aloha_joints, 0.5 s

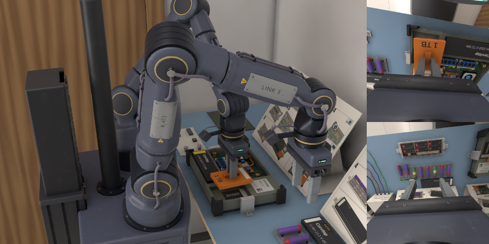R joints 8 4 -4 105 -21 68 -4, 375 -342 242, 0 0 -100, 0 100 0, 60. L joints -27 42 19 115 -39 46 79, 320 -27 102, 0 0 -100, -6 100 0, 13. Torso joints 538. Base. Camera -84 -1099 845, 21 87 -45, 97 -25 -3
[-0.471, 0.729, 0.328, 2.013, -0.683, 0.809, 1.378, 0.12, 0.134, 0.073, -0.072, 1.836, -0.362, 1.179, -0.077, 0.55, 0.538, 0.000, 0.000, 0.000]

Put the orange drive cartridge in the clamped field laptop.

[-0.513, 0.811, 0.303, 2.006, -0.732, 0.752, 1.397, 0.00, 0.135, 0.073, -0.073, 1.837, -0.361, 1.178, -0.078, 0.55, 0.538, 0.000, 0.000, 0.000]
